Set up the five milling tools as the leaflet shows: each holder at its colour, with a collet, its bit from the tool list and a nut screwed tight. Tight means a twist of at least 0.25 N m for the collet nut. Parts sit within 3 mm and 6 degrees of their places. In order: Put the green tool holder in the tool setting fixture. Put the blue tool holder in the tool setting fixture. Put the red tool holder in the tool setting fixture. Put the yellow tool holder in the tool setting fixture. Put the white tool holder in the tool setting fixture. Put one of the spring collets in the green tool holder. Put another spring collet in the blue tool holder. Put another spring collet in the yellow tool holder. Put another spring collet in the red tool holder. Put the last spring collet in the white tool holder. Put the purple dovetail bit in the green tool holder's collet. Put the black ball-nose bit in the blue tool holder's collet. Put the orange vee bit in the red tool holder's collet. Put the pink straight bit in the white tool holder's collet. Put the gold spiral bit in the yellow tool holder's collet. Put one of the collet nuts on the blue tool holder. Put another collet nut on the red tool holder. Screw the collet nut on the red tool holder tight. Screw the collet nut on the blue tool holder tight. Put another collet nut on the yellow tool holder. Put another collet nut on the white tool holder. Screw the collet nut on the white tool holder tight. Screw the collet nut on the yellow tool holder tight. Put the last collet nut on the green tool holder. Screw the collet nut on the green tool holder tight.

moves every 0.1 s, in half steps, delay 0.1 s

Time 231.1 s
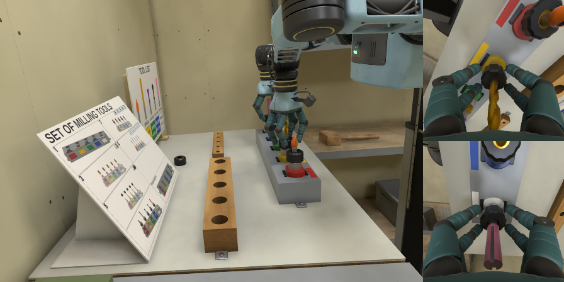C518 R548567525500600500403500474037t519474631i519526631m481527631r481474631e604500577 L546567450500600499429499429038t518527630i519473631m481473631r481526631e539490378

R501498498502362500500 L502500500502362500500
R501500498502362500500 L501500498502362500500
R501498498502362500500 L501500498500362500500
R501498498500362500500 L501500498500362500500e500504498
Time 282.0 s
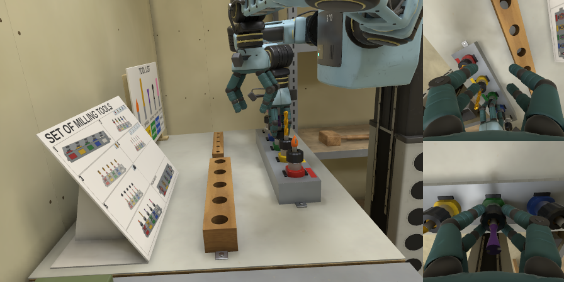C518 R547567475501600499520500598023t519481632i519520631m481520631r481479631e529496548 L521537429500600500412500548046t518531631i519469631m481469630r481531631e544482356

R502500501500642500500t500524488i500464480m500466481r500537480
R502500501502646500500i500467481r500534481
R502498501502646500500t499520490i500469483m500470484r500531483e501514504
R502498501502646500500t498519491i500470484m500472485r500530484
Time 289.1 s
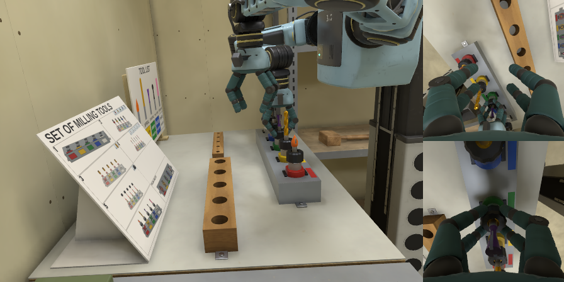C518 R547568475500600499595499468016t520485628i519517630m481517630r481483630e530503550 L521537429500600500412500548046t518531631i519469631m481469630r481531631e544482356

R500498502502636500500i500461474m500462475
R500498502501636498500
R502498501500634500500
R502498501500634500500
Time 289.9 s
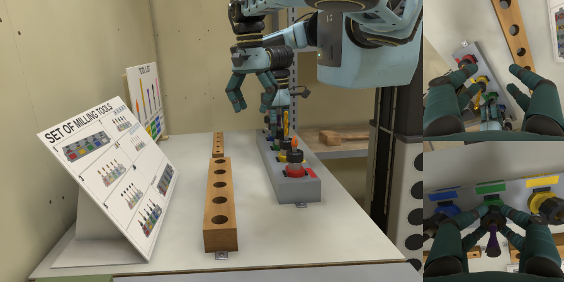C518 R547568475500600499464500407015t520485628i519517630m481516630r481483630e532511550 L521537429500600500412500548046t518531631i519469631m481469630r481531631e544482356

R502496501500636500500
R502496501500628500500
R502496501500590498500
R502498501500550500500
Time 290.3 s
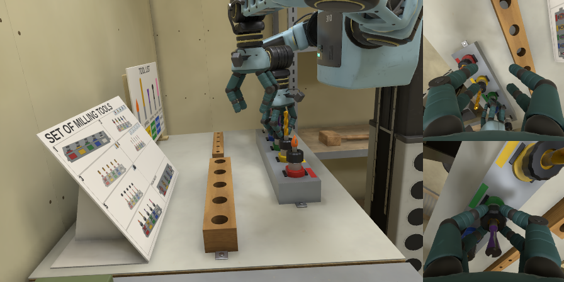C518 R547568475500600499407500463015t520485628i519516630m481517630r481484630e533516551 L521537429500600500412500548046t518531631i519469631m481469630r481531631e544482356

hold
R502498501500508500500
hold
hold
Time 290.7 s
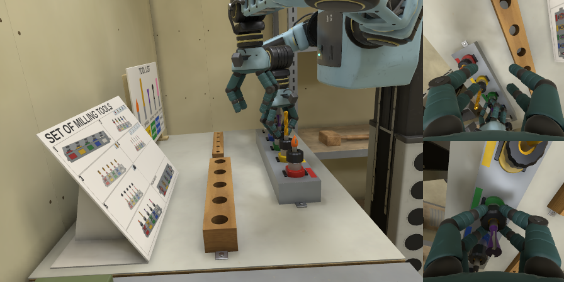C518 R547568475500600499405500469015t520485628i519516630m481517630r481484630e533516551 L521537429500600500412500548046t518531631i519469631m481469630r481531631e544482356

R502498501500506500500t499512495i501478490m501479490r501522490
R502498501500508500500t500501500i500500501m500501500r500501500
Rt500498500i500502500m500502500r500498500
R502496501t500496500i500504500m500503500r500496500
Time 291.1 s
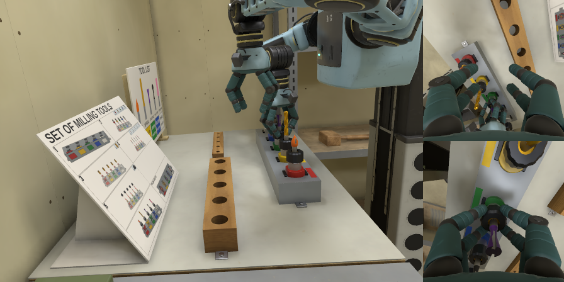C518 R547568475500600499404500471021t520482629i519519631m481520630r481481630e533516551 L521537429500600500412500548046t518531631i519469631m481469630r481531631e544482356

R500484502500502500500t500489500i500511499m500509500r500489500
R500464502t499486501i500512500m500512500r500487500
R500428500t499490501i500511500
R502396500t499496502i500505501m500505501r500495501e481444488
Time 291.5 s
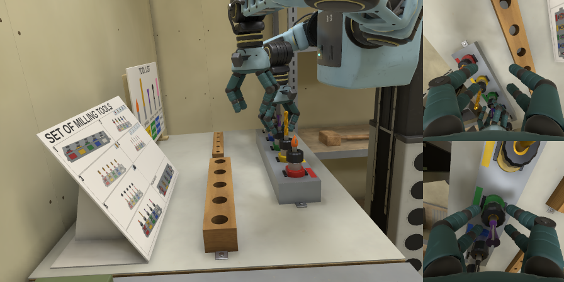C518 R546560476500600499404500472046t519469630i519531631m481531630r481469630e533514550 L521537429500600500412500548046t518531631i519469631m481469630r481531631e544482356

R502368501500498500500i500501501e477408489
R502356501e480382493
R502362501e488382493 Le499500502
R504378501e497396497
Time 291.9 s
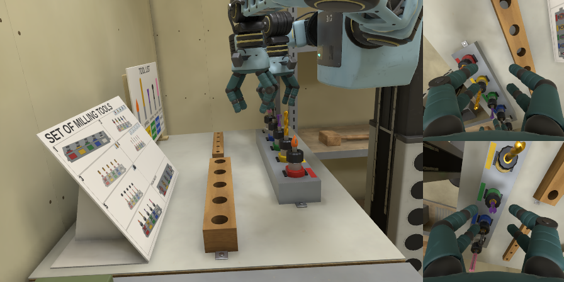C518 R546536476500600499404500471046t519469631i519531631m481531631r481469631e529497549 L521537429500600500412500548046t518531631i519469631m481469630r481531631e543482356

R504408501e504414501
R502438501e506440500
R502466501
hold
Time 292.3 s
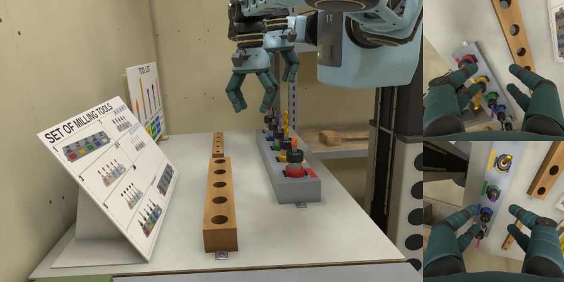C518 R547526476500600499404500471046t519469631i519531631m481531631r481469631e530485549 L521537429500600500412500548046t518531631i519469631m481469630r481531631e544482356

hold
hold
hold
hold
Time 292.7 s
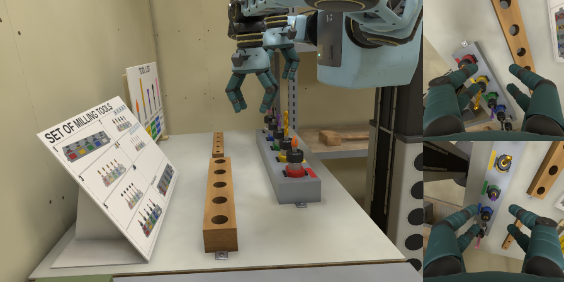C518 R547526476500600499404500471046t519469631i519531631m481531631r481469631e530485549 L521537429500600500412500548046t518531631i519469631m481469630r481531631e544482356

hold
hold
hold
hold
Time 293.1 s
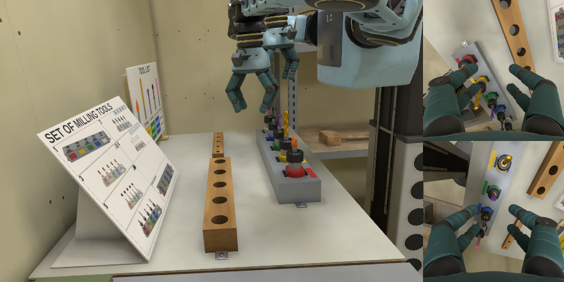C518 R547526476500600499404500471046t519469631i519531631m481531631r481469631e530485549 L521537429500600500412500548046t518531631i519469631m481469630r481531631e544482356

done
